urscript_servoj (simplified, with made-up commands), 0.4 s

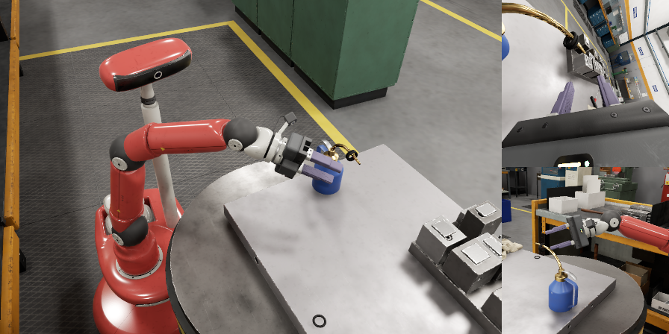R joints -34 8 16 65 3 34 99, 472 464 1077, 60 75 -29, 37 6 93, 44. Torso joints 192. Camera 1022 37 1706, -68 28 -67, 39 92 0
servoj([-0.5851, 0.1337, 0.2754, 1.1335, 0.0535, 0.6001, 1.7308])
rq_move(152)
set_torso([0.192])

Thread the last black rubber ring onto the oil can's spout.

servoj([-0.5781, 0.1697, 0.1707, 1.1218, 0.0523, 0.6259, 2.1367])
